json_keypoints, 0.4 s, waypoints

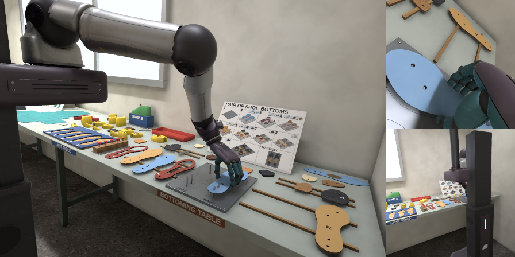R 477 -287 39, 0 -1 -100, 9 -100 1, 51, tips 15 13 124, 21 81 126, 4 78 126, -13 79 121, -28 90 109. Base. Camera -170 -615 378, 77 59 -23, 62 -78 7
{"arm": {"points": [477.5, -285.9, 158.8, 474.0, -251.8, 38.4, 480.5, -322.7, 39.2], "thumb": [15.0, 13.5, 124.2], "index": [20.8, 81.1, 125.7], "middle": [3.8, 78.4, 125.9], "ring": [-12.6, 79.1, 121.5], "little": [-27.7, 90.2, 108.9]}, "base": [0.0, 0.0, 0.000]}

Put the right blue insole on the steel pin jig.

{"arm": {"points": [477.7, -286.1, 144.3, 474.8, -259.4, 24.0, 480.0, -315.4, 24.6], "thumb": [14.8, 26.5, 122.5], "index": [20.9, 73.2, 124.6], "middle": [3.8, 73.4, 123.9], "ring": [-12.5, 76.9, 121.9], "little": [-27.6, 90.3, 109.0]}, "base": [-0.2, 0.1, 0.000]}
